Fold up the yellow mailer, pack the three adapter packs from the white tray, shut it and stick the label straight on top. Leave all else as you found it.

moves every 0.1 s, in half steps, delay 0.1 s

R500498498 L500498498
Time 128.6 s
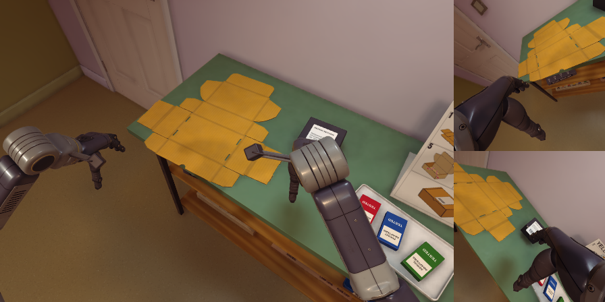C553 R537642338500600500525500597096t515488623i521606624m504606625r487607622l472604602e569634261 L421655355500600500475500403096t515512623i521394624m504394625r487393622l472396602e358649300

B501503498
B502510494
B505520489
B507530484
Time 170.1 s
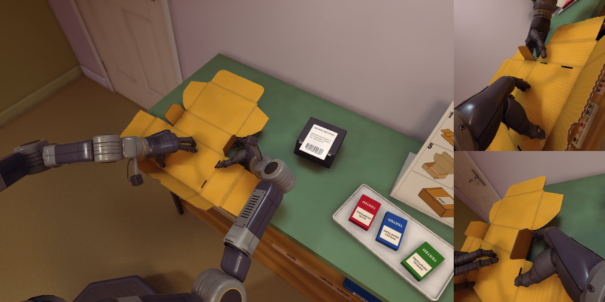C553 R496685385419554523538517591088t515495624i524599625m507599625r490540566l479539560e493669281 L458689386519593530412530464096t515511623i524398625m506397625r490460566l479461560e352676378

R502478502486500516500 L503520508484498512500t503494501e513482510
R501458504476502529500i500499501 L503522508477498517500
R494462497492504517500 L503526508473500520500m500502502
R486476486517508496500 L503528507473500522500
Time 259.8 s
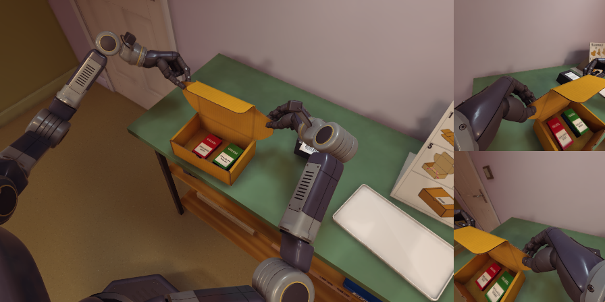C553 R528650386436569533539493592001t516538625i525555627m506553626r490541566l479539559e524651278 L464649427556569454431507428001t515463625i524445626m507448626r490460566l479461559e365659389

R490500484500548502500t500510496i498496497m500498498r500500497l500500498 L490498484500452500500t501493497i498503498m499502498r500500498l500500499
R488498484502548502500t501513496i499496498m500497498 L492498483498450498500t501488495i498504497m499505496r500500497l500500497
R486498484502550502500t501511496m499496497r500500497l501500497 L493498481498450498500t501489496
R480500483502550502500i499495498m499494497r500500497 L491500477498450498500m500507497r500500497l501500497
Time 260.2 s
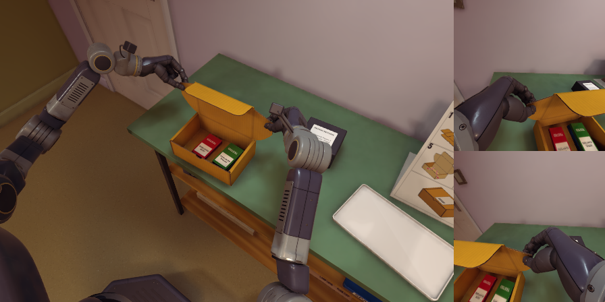C553 R526650384448569551565493575000t515540624i524553625m507554625r490541564l479540558e525655269 L463650425567569473457507410000t515461624i523447625m506447626r490460564l479461558e359662387

R474498482502548502500m499493497r500500497l501501498e502500486 L492498471499450496500m500508496r500500497
R470498482504548503500r500500497l500500498e502494498 L495498467499452496500i500503499l501499498
R466498485504550503500e499496518 L499500462501452496500r500500497l500500498
R459500490504548503500m500491496r500500497l500500498 L506500458501452496500
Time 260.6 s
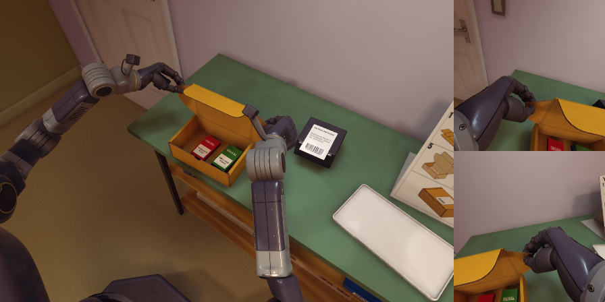C553 R523650380474567569591492542000t513541623i524553625m506556626r490541560l479540555e526655265 L461649420574567503498508400000t513460623i523447625m508445626r490460560l479460554e360665386

R452500499506542503500t504508498m500490495l500501498 L516500456499458496500t505492497m498510495r500499497l500500498
R449500507506534503500 L525500455499466494500e565486509
R448498513506524503500t505507498i498493498r499501498l500501498 L532500458501478494500e560486506
R449498517506514501500t503509497m499495497 L538500463501488494500t505493498i499505498m499511495r499499499l500499499e554490502
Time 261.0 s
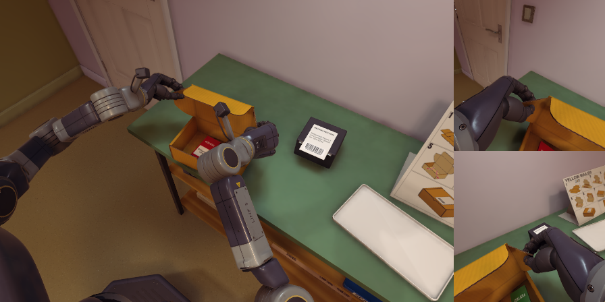C553 R516649380493564577599493515000t515540624i524556626m507553624r490541558l479541553e524655274 L463649414573564524525507404000t513459623i524446625m507445626r490459558l479460552e369663387

R458502514506504501500t499512496m499497499l500501499 L529502470501494496500
R465508507506498499500r500502499 L516506472503498494500t502492498m499508497r500499499l500499499
R471520494511496495500t495512496 L504520470509502491500
R472532484517492492500e495540467 L499532467514506488500
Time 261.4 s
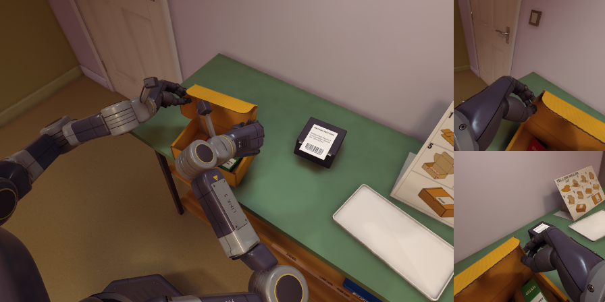C553 R510649381500559580599492506004t520538625i523561628m506553625r490542556l478542551e522656280 L467649409574560532534508406002t518461624i525442626m507447625r490458557l478459551e376663387

R472542482517490492500e494548455 L494544469514508488500t498490497m499507496r499499499l500499500
R476550484515490494500t494511496e488552456 L496552473514508488500
R479554489515490494500e484552453 L497556479512508488500
R483554492515490492500e481550451 L496556483512508490500t497492497
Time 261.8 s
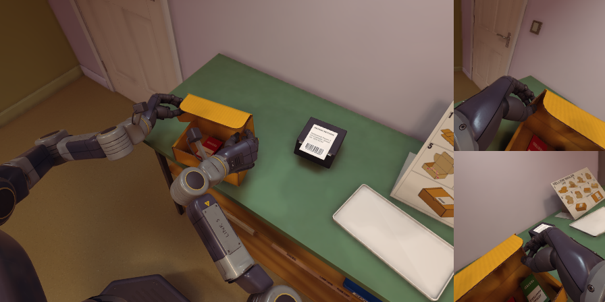C553 R506655376503547588599485505006t519538625i524563628m506553625r490543556l478542551e520665272 L464655404580547537534516407001t518460624i525443626m506446626r490457556l478458551e368673382

R484558496513490492500e479548451 L497558490512508490500i497510497
R488558496513490494500t493510496i498484495m500498499e477544452 L497562490511510492500i497510497
R499550494515494492500t501504499i500494498e477540452 L497560492509508491500t496493497i497511496m499511495
R501544492513494494500t501505499i500497499r500500501 L499554492509508491500
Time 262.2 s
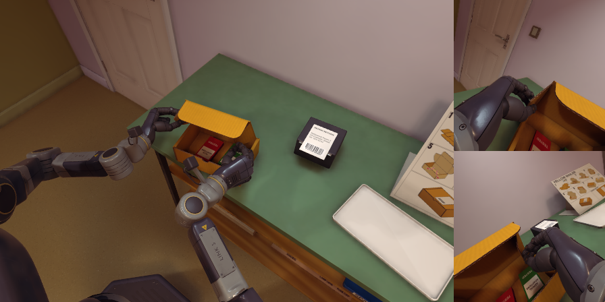C553 R504666375500536593597478508000t514543623i523552625m506551624r490543556l478542551e516676261 L462664402585535539532523408001t518460624i524442626m506445626r489457556l478458551e358682374

R501526494507496497500t501506498m500498499l500500501 L501538494
Rt501508497i499496498m500497498 Lt496491497i498508497m500508496
Rt501508497m500497499r499500500l499499501 Lt501494498i499504499m500501500
Lt501493498i500502500
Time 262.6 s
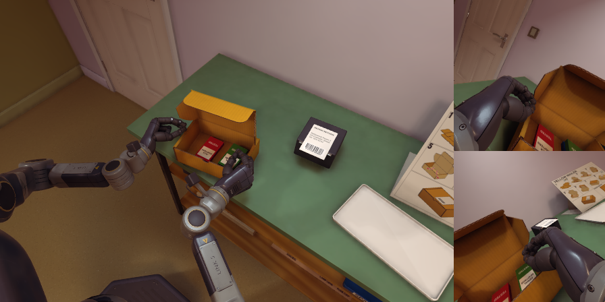C553 R504670373499530595596474510000t515544623i524551625m506551624r490543556l478542551e513680255 L462671400588529537530526408000t515458623i523449624m506452623r489457556l478458551e353686369

Rt500504499i499497499m500498500r499501499l500500499 Lt501492497
Rt499500500i499499500m499500500r500500501l501500500 Lm500502499
Rt500501500r500499502l501499502 Li499504499
R500500500500500500500r500498503 L500500500
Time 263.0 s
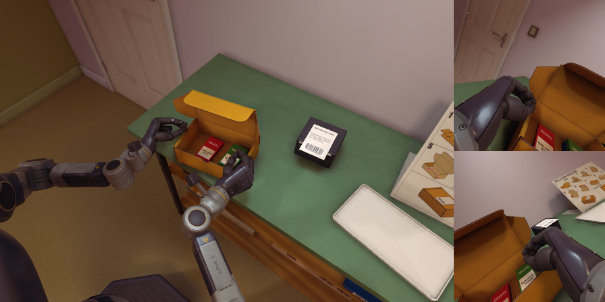C553 R504670373499531595596474510000t515543623i524552625m506551625r490543556l478542551e513680255 L462671400588530537530526408000t516457623i524448625m506451624r489457556l478458551e353686369

Ri500498499m501500500r500499503l501499503
Rr500499503 Lt500495498i499503498
L498498498t500497499i500501499m500501500r500500501l501501501
Rm500499500 Lr500501502l501501502
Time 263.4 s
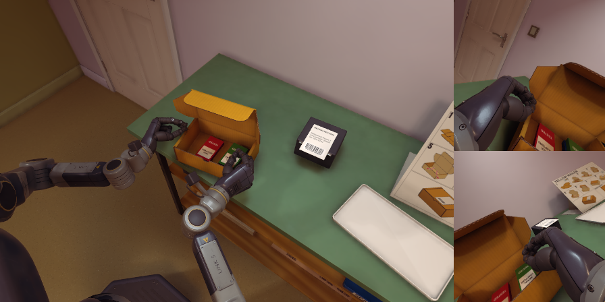C553 R504670373499531595596474510000t515543624i524552625m506552625r490542559l479541554e513679255 L462671401588530537530525408000t516457623i523448625m506451624r489457556l478458551e353686369

Lt500498500i500501500
R500506502l500500501 Lt499499500i499500500m499500500r500500502l500501502
R501510504502502502500 L498502500m500499500r500500502
Li500501500m500501500
R500500500500500500500 L500498500m500501500l501500501
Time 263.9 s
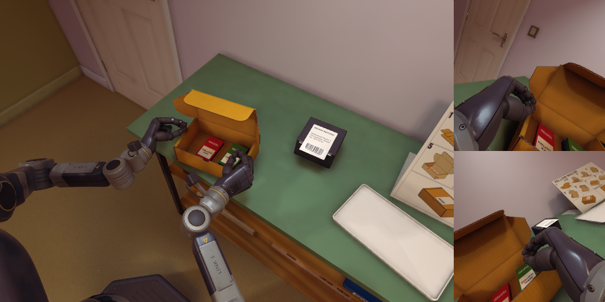C553 R504670373499530595596474509000t516543624i524552625m506552625r490542559l479540554e513680255 L462671400588530537530526408000t516458624i523447625m506450624r490458559l478460554e352686369

Lm500501500r500500501
R500500500
hold
hold
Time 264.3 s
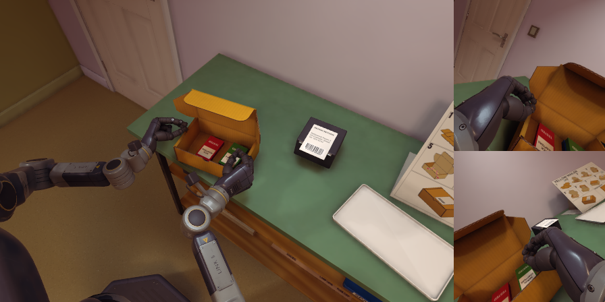C553 R504670373499531595596474510000t516543624i524552625m506552625r490542560l478541555e513680255 L462671401588530537530525408000t516458624i524448625m506450625r490458560l479460555e353686369

R500506502 L498502500
R499512504502502500500
R499512504
hold
hold
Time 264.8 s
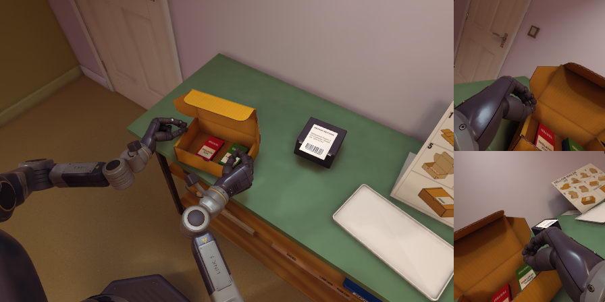C553 R504670373500530595596473509000t516543624i524552625m506552625r490542560l478541555e513681255 L462671401588530537530526408000t516458624i524448625m506450625r490458560l479460555e352686369

hold
L500500500
hold
L500500502
L500502502
hold
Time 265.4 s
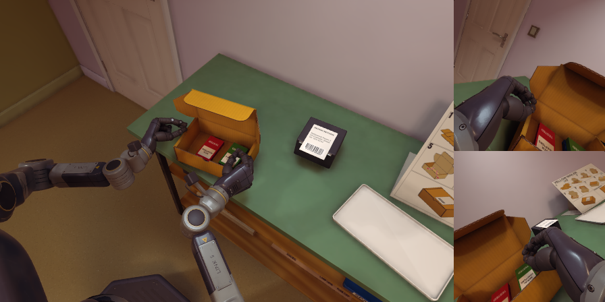C553 R504670373500531595596473509000t516543624i524552625m506552625r490542560l478541555e513680255 L462672401588530537530526408000t516458624i524448625m506450625r490458560l479460555e352686369

hold
hold
R499492496t500500499i499499500m500501500r500500501 L488484486t500499500i499500500m500499500
R502470484499498504500t500494500i500505500m500506500r500499503l500500502e511484492 L473468474498500502500t500506500i500494500m500493500r500500502l500500502
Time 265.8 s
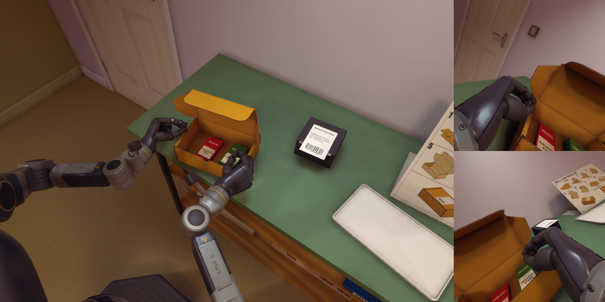C553 R504670373499531595596473509000t516543624i524552625m506552625r490542560l478541555e513680255 L462672401588530537530526408000t516458624i524448625m506450625r490458560l479460555e352686369

R518448458489492505500t499487501i500511501m500512501r500499505e535446465 L455446477490504515500t499512501i501489501m500486501l501502503e482470524
R533440438475486507500t500486501i500513500m500513500e555404439 L443430488480508527500t499514501i501487500m500485501r500500502l500502503e483444546
R547444452467482507500m500509500r500499503l500500502e557374439 L449430505477510533500r500500502l500501503e498446544
R558448476465482507500e547358454 L462438525477510531500m500496500r500500502l500500502e506442545
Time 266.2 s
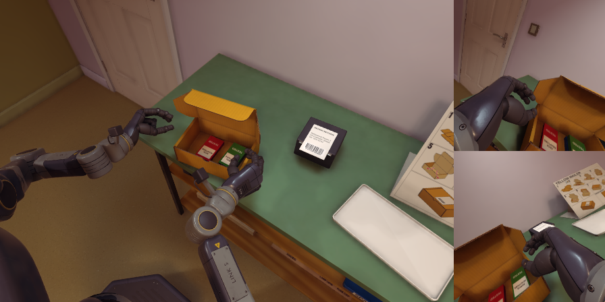C553 R509660364491543590596479519019t515530624i524563625m506564625r490541565l478540557e520669248 L452660397584545530524520405020t515470625i524436625m506436625r490458563l478462558e349680373

R557454496471486508500t500498500i500502500r500500501e532372474 L477452535480510523500r500500502
R547464511479488507500l501499502 L491468537488506516500
R529478526487492504500 L509484534493502509500r500501501
R512492542l500499501 L529496526
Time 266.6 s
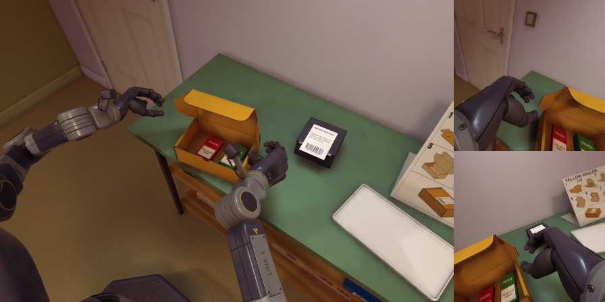C553 R520652364480559578594489532024t515527624i524566625m506566625r490540566l479540559e527643242 L448651405577561519516511402025t515473625i524433625m506434625r490459565l478461559e349668382

R501500538 L530500516r500501501
R499500518
Re502490502
hold
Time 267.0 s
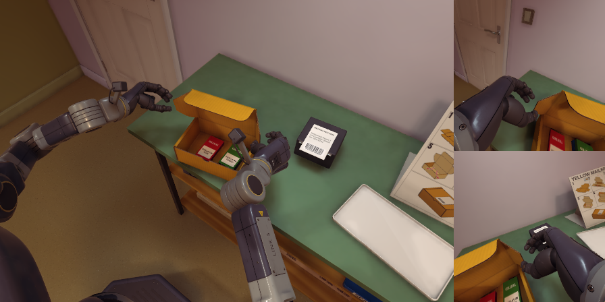C553 R521652371479560578594490533024t515527624i524566625m506566625r490540566l478539560e529639248 L453651408576562519516510402025t515473625i524433625m506434625r490460566l478461559e354666384

L498500498
Rl501500500
hold
hold
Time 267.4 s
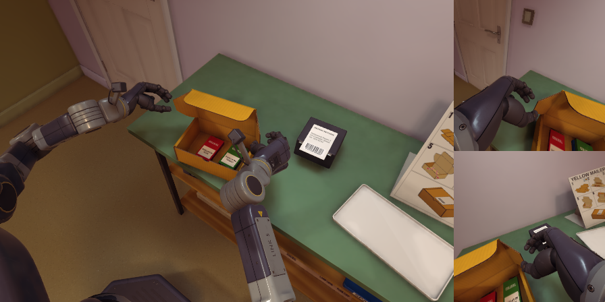C553 R521652370480560578594490533024t515527624i524566625m506566625r490540566l479539560e529639248 L453651408577562519516510402025t515473625i524433625m506434625r490460566l478461559e354666384

R498500498
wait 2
R498500502t500501500i500499500 L500498500t500498500m500501500
R496500512t500505500i500495500m500495500 L510498501t500494500i500505500m500505500
R495498521500502500500 L521498505500502500500
R494498525t500504500i500495500m500495500 L527498506t500494500i499505500m500505500
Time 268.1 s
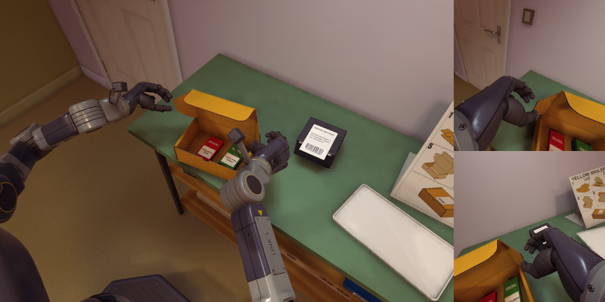C553 R521652371480560578594490533022t515529624i524565625m506565625r490540566l479539560e529639249 L454651408577562519516510402021t515471625i524434625m506435625r490460566l478461559e354666384

R494498527500502500500t500504500i500495500m500495500 L527498506t500495500i499505500m500505500e521488509
R492496527500502500500t500504500i500495500m500495500 L527498506t500495500i500505500m500505500
R493496523500502500500t500504500i500495500m500495500 L526498504t500495500i500505500m500505500
R494498513500502500500t499504500i500495500m500495500 L514498502500502500500t500495500i500505500m500505500
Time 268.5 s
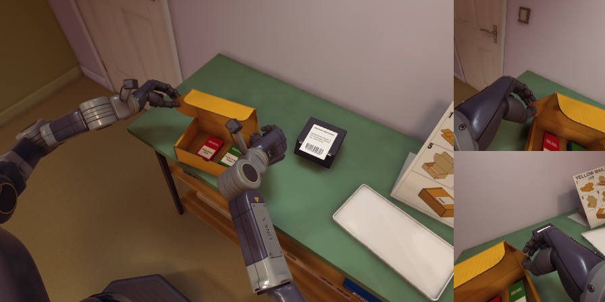C553 R519652378481560578594490531008t516535624i524557626m506558625r490540566l479539560e529639258 L461651410577562518515510402006t515463625i524442625m506443626r490460566l478461559e361664386

R497498504t499504500i500494500m500495500 L504498501t500494500i500505500m500506500
Rt500504500i500495500m500495500 Lt500497500i500506500
Rt500502499i499498499m500499499 L498500498500498500500t501493497i499502498m500502498
R492500499500506500500t501508497i498496497m499498498r500500498l500500499 L503500494500490498500t501487495i498504498m500504497r500500497l501499498
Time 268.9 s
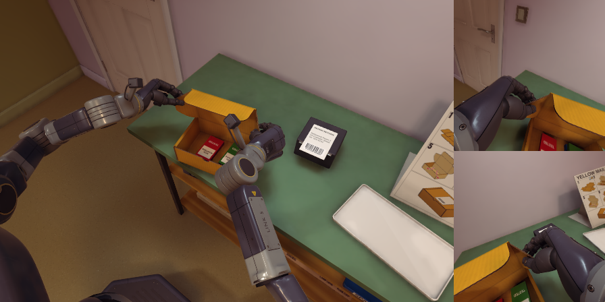C553 R519652380481560578595490530001t515537625i525554627m507552625r490540566l479539560e529639259 L462651410577562518514510402000t515461626i524446626m506447627r490460566l478461559e361664387

R486500498502512500500t501514495i498493497m499496497r500500497l500500497 L507502491500482498500t502483493i498505497m500505496
R480498497502514500500t502514495i498492497 L514502490500478498500i499507497m499507496r500500497l501499497
R478498499502514500500i498491497m500495498r500500497l501500497 L518500488501478496500t502486495r500500497e549488507
R475498503502514500500r500500497 L524500489501486496500l500500498
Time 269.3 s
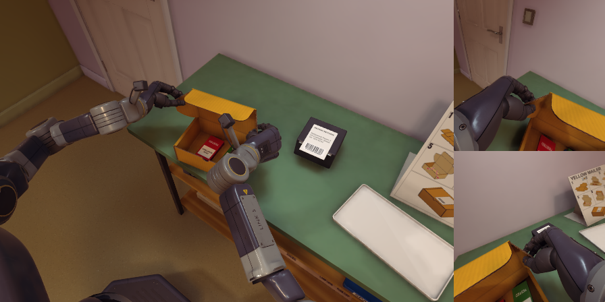C553 R517652379487559579597490523000t515539624i524555626m506552624r490540564l479539557e529640262 L463651410575561526526510404000t515458624i524445626m507446625r490460563l479460557e367663387

R475500505502514500500t500512495m500497498r500500497l501501498 L525500492501496496500t501487495r500500497l500500498
R473498508502514500500r500500497l500500498e494498542 L527500494501502496500m500505498l500500498
R472498510502512500500e494494540 L529500494501506496500r500499497l500499498
R474498510502508500500r500501497l500500498e493498535 L529498494501508496500
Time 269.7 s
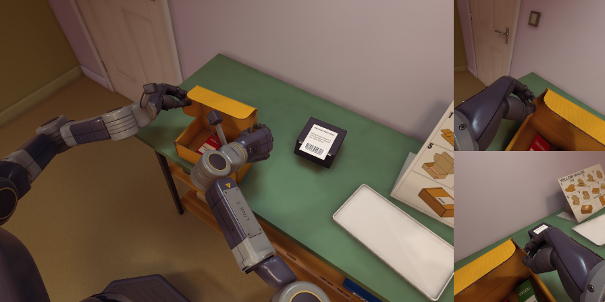C553 R514652380497558581599490510001t517538624i524557627m506552624r491540560l479540555e528640270 L468651409575559532533510406000t517459624i524442626m506447625r490460560l479460554e374662388

R476498511502504500500t497512496l500501498e494496529 L527498492t498487495r500499498l500499498
R478498511e498498516
Rt495511496r499501499l500501499
L512498488502508498500t495488495r500499499l500499499
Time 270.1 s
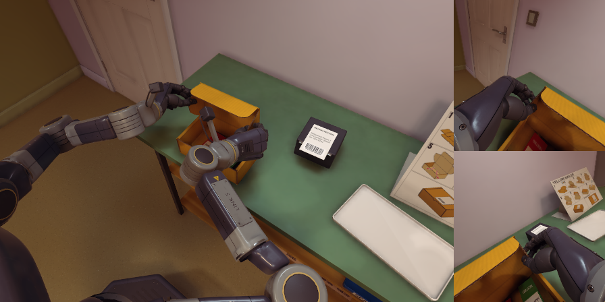C553 R513651381504557582599490502003t518539624i524560627m506554625r491541557l479540552e527639275 L471651410575558532533509406001t519459624i525440627m506445625r490459557l478459552e376662388

hold
Rt494511496r500501499l500501499
hold
R489504507504490501500 L512504486503506496500
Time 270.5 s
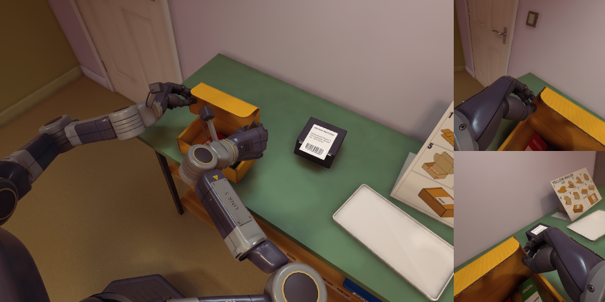C553 R513651381504557582599490502004t518539624i524560627m506554625r490542556l478542551e526639276 L471651410575557532532510406002t518459624i524440627m506445626r490458557l478458551e376662388

R493508505508488497500 L512508484505506493500t494488496r499499499
R486514496511488495500t493511496r500501499 L508514475507506491500
R476520486511488495500 L498520469509508491500
R470526482513490494500 L495528467512510490500
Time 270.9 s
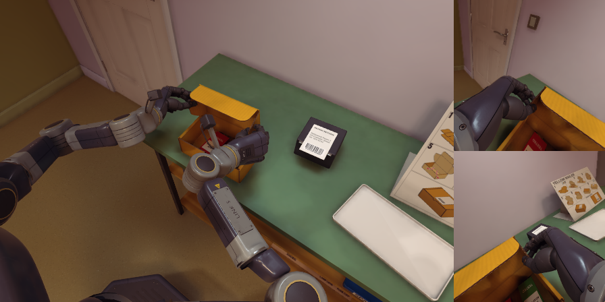C553 R513654379504551586599487504004t516538624i524560627m506554625r490543556l478542551e527644271 L470653408578551536534514407002t517459624i525439627m506444626r490457556l478458551e373666386

R470530482513490494500e499534476 L495532467512510490500e468534483
R472532484513490494500e497532475 L494534469509510491500e468530483
R473532488511490495500e495532477 L498534471507508493500e472528482
R478524497e498518488 L503524480503508496500
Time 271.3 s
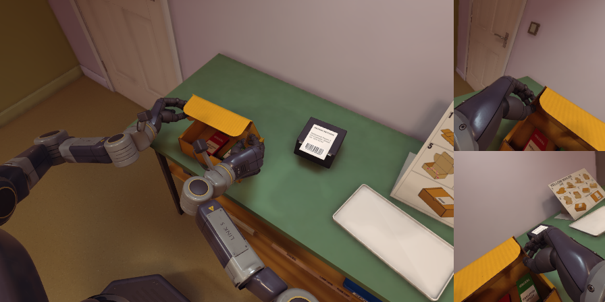C553 R510658375505542591598482503005t514537624i524560627m506554625r490543556l478542551e527650267 L467658404582543538533519408003t515460625i525440627m506444626r489457556l478458551e368672383

R483514504500492500500 L508514487500508500500
hold
Li497514495
R485508506t498512496i497485495m500494498 L509510491
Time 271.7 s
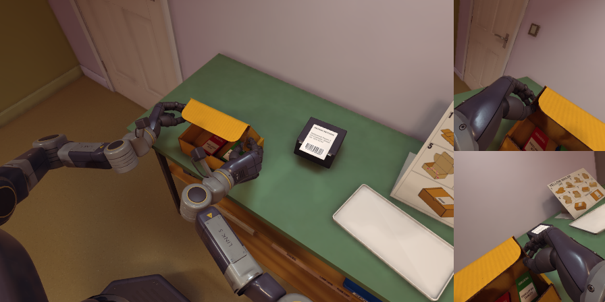C553 R510659374505540592598481503005t514537624i524560627m506554625r490543556l478542551e526652265 L467659403583540539533520408004t515460625i525439627m506444626r489457556l478458551e366674381

R482518501500490498500e492532489 L506520485502508498500
R478530497507490497500e483560477 L503530480505510495500
R479538493509490495500e476570470 L499538480507510493500
R479536493511490493500e471572465 L499538482509510493500
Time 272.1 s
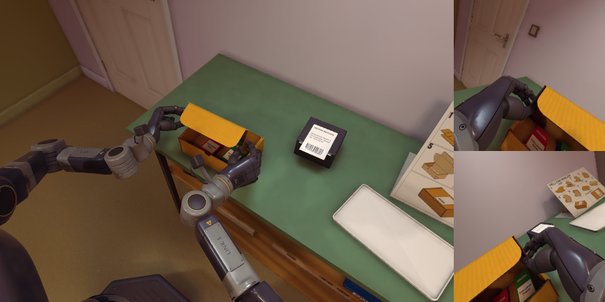C553 R508664372504535593598478504006t514537625i524560627m507555626r490543556l478542551e523663261 L466663401585535539533522408006t515461625i525438627m506444626r489457556l478458551e362678378

R482536495509490495500e465570465 L500538484509510493500
R484536498509490495500e462562466 L500536484507510495500
R486534500507490495500e468550469 L502534488505510497500
R488528500505490497500t500514496e475536474 L503528490505510497500
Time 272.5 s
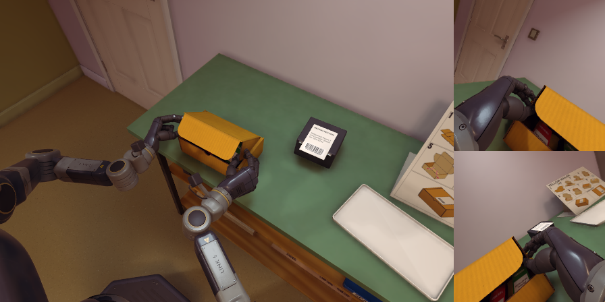C553 R507669370503528596597474504007t513536625i524560627m507555626r490543556l478542551e517674255 L465669399587528540533526409007t515462625i525438627m506443626r489457556l478458551e357682374

R490520503502492498500 L503520490t499484494i496516495m500507497
L505510493
hold
Rt501515495i497484494
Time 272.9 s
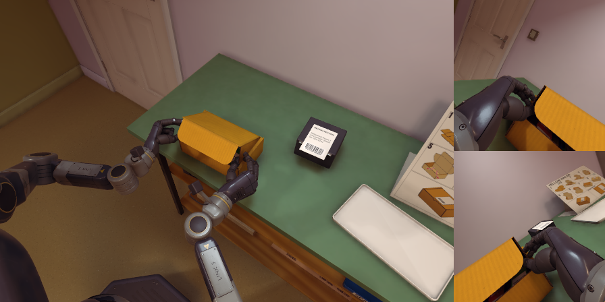C553 R507671370502525597596473505007t513535625i524560627m507555626r490543556l478542551e513680251 L464671399588526539532527409007t515462625i524438627m507443626r489457556l478458551e355683372

hold
Re480522495
Re457548490
Re445556490
Re442552494
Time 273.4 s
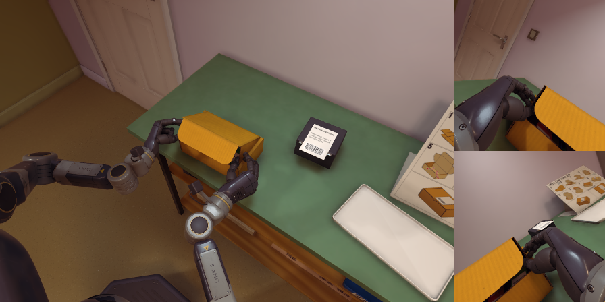C553 R507671370502525597596473505007t514535625i524559627m507555626r490543556l478542551e509685250 L464671399588526539532527409007t515462625i524438627m507443626r489457556l478458551e355683373

Re440548497
Rt502515495e437544499
Re437540503
Re437536505
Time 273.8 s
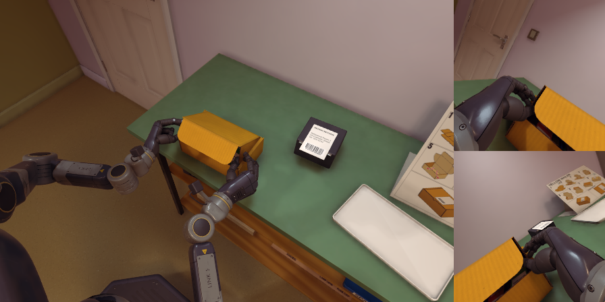C553 R507671370502525597596473505007t514535625i524559627m507555626r490543556l478542551e495696249 L464671399588526539532527409007t515462625i524438627m507443626r489457556l478458551e355683373

Re438532509
R493498505494496501500t501508497i499491497m499496498e468516514 L505498495495506503500t499491497i499509497m500504498
R497484506489496507500t500501500i500499500m500499500 L504482499491504507500t500499500i500501500m500501500
R501470508487496508500t500499500i500502500m500502500 L506468503489504508500t500501500i500498500m500498500
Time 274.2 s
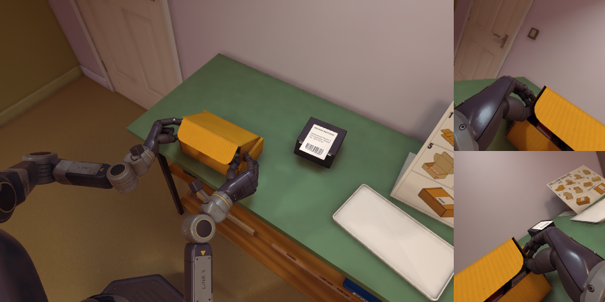C553 R507671370502528596597474505007t515535625i525559627m507554625r490543556l478542551e483702251 L464671399588528538532526409007t515463625i524438627m507443626r489457556l478458551e355683373

R503466508487496506500t499498500i499503500m500504500 L505466505489504508500t499502500i499497500m500497500
R503472507492496503500t499497500i499503500m500505500 L503470505493504507500t499503500i499497500m500496500
R504482503496496501500t499494500i499506499m500508500r500499502l500499501 L499480504497504504500t499507499i499495499m500493500r500501502l500501501
R501488496498494502500t500494499i499508498m500509500r500498504l500498504 L496488499498506500500t500514499i500488498m500487499r500502504l501502503e487486508
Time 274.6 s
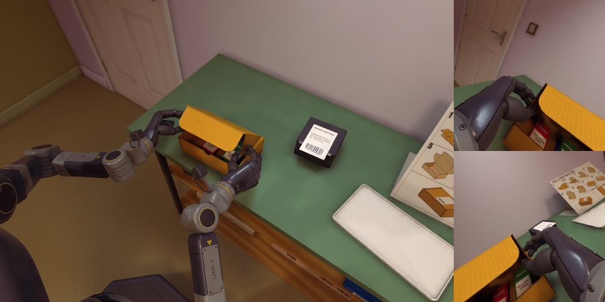C553 R508665372498535594597479510017t514531625i524565627m507560626r490543556l478542551e495696257 L465665401587535534528521406016t515467625i524433627m507438626r490457556l478458551e358679377

R499490490500490502500i500505498r500498507l501497504 L490490497498510500500t500520499i500482498m500481499r500501503l501502506
R500492486502486500500i500500499m499503500l501499505 L486492498500516500500t500524499i500479499m500477499r500501506l500501504
R505492482502480500500 L482492501500520498500t500521500i500483500m499480500l500500502
R511492477500478502500i500497500r500500502l500500503e532476448 L473492508500522498500i500492500r500501505l500500502
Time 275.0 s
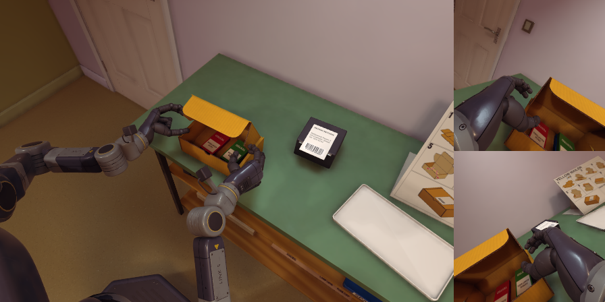C553 R508663370490534593596480518026t514527624i523569625m507566626r490541562l479539556e497695254 L464663400590535526520520404060t515489624i524413625m507416625r490459562l478460556e353677377

R523492469500478502500r500500502e540462435 L463492517500522498500r500500502
R529488464489480505500r500500502l500500502e555442443 L453484516497522506500r500500502
R523478463462484509500t501500500r500500502e577416481 L443470504495522521500l501500501e418400509
R513472465444486510500e585406524 L447460492495524536500e431374516
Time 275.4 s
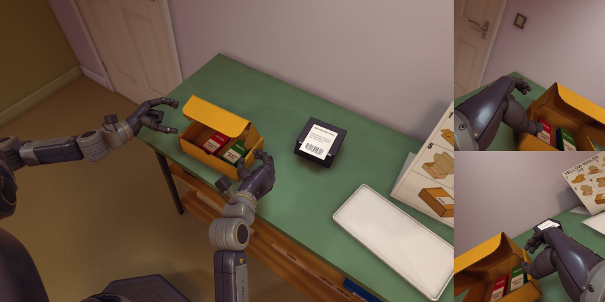C553 R513661363475540588593485533025t515527624i523566625m506567626r490541565l478539559e505687242 L455660403592538510503519402076t515499625i524408625m506408625r490460565l478460558e336669375

R504474472440486510500e577402541 L469456492496526542500l501500501e464362525
R507480481445486506500 L493454493496526544500e494358529
R518490499450478497500 L515448494497528548500l500501501
R527502520455470490500 L532442490497532552500e567404542
